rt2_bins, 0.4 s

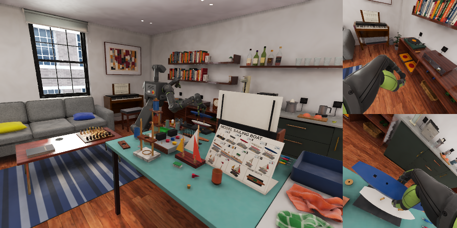R 90 -701 971, 1 1 -100, 100 -6 1, 52, tips 14 12 124, 24 78 125, 6 79 126, -10 43 56, -22 42 51. L 690 131 1167, 70 -11 -71, -18 -98 -2, 3, tips 15 -33 124, 16 -58 125, 6 -45 63, -10 -43 56, -22 -42 51. Base. Camera -1448 -1689 1404, 71 66 -24, 69 -73 3

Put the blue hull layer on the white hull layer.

0 106 109 107 131 128 124 157 128 128 128 128 128 128 128 128 128 128 128 128 128 128 128 128 128 128 128 128 128 255 128 128 128 128 128 128 128 128 128 128 128 128 128 128 128 128 128 128
